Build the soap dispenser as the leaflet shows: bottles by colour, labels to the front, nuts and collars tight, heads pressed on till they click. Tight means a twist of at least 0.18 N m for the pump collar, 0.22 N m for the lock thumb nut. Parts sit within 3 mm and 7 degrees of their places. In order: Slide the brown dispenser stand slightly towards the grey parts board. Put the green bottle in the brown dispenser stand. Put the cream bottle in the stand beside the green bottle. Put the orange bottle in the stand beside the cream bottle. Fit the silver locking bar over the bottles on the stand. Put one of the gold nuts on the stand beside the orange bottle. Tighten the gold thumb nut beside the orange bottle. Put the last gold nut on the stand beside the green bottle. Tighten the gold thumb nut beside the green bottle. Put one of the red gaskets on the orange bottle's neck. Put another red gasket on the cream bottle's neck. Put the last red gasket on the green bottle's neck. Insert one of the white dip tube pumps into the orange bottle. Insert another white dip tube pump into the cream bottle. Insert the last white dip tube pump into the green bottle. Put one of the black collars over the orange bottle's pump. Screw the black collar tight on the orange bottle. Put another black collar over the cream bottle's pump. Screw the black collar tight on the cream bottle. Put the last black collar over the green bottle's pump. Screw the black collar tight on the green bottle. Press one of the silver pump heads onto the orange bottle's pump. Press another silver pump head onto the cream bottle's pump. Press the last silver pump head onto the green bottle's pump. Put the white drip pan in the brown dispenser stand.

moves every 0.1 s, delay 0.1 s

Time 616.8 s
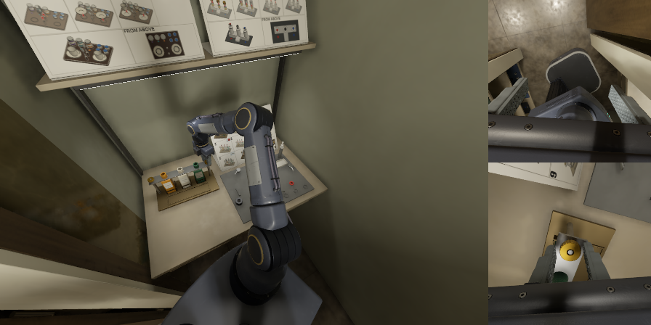C548 R449662394500600500586500448037e507570353 L399600195500600500480500598110e470547164 E455548

R501499499500439500500e510510507
R500499499500441500500
R501499499499439500500
R501499499500439500500
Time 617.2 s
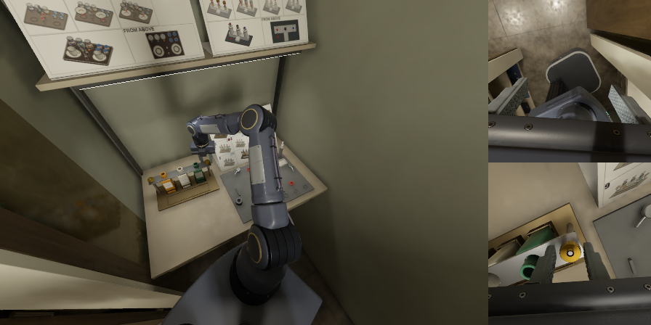C548 R449661394500600500595500531037e511574356 L399600195500600500480500598110e470547164 E455548

R501499499500439500500e509510506
R501499499500439500500
R501499499499440500500
R500500499500440501500
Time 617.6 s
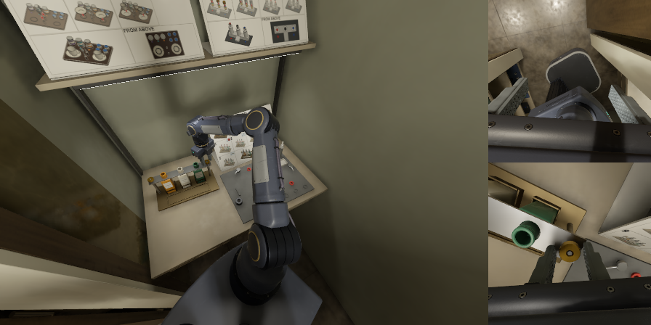C548 R449661394501600500547500588037e513577358 L399600195500600500480500598110e470547164 E455548

R500500499500439501500e507511506
R501499499500440500500
R501499499500440500500
R501499499500439500500e505509504
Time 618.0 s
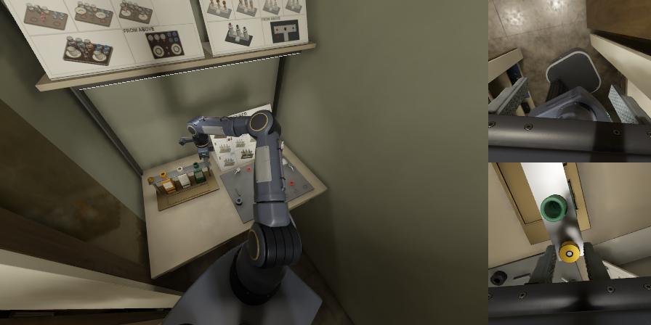C548 R449662394500600500466500594037e516581360 L399600195500600500480500598110e470547164 E455548

R500499499500439501500
R501499500500439500500
R500499499500441500500e505511504
R500499499500447500500
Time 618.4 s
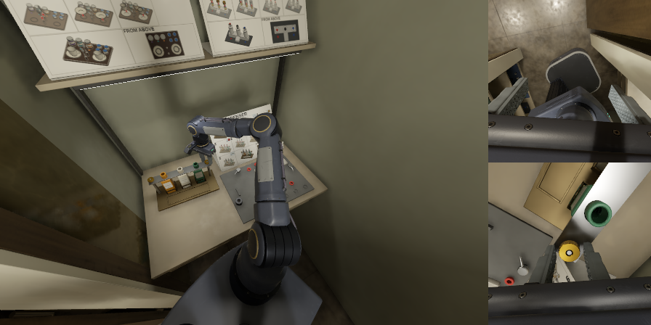C548 R449662394501600500406501534037e518584361 L399600195500600500480500598110e470547164 E455548

R501500499500456501463
R501500499500474501500
R500499499500490500500
hold
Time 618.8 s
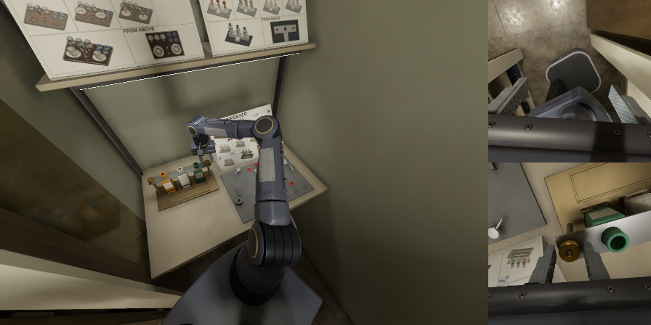C548 R449662394500600500403500475037e519587363 L399600195500600500480500598110e470547164 E455548

hold
hold
hold
hold
R500499499500517500500
